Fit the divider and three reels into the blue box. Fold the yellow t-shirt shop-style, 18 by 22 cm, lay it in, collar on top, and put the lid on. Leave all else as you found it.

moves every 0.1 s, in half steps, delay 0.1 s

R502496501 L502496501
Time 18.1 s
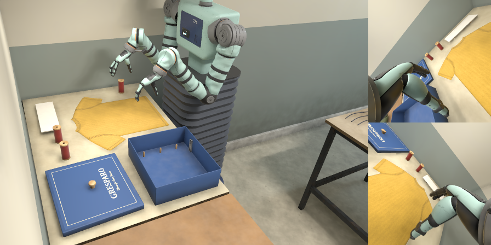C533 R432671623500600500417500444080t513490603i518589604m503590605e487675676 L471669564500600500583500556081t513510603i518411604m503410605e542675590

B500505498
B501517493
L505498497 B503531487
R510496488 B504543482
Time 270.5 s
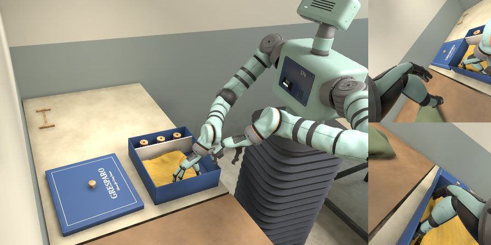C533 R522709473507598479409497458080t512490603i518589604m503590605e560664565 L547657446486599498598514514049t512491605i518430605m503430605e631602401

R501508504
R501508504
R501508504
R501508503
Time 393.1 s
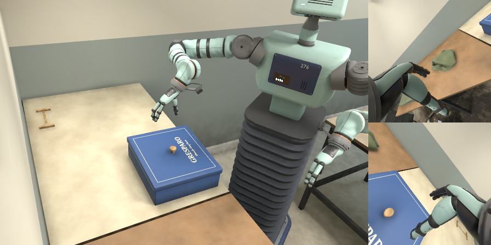C533 R495662514497600499420497440080t512490603i518589604m503589605e503626603 L616657434490599490567514573081t512510603i518412605m503410605e710602453

hold
hold
hold
hold
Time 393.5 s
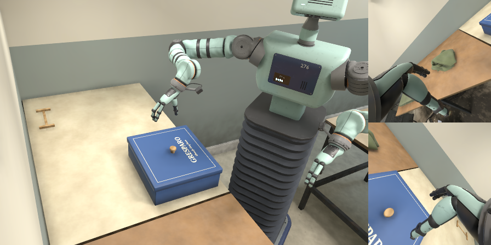C533 R495662514497600499420497440080t512490603i518589604m503589605e503626603 L616657434490599490567514573081t512510603i518412605m503410605e710602453

hold
hold
hold
hold
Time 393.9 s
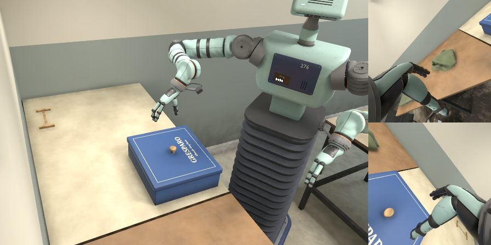C533 R495662514497600499420497440080t512490603i518589604m503589605e503626603 L616657434490599490567514573081t512510603i518412605m503410605e710602453

hold
hold
hold
hold
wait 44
done
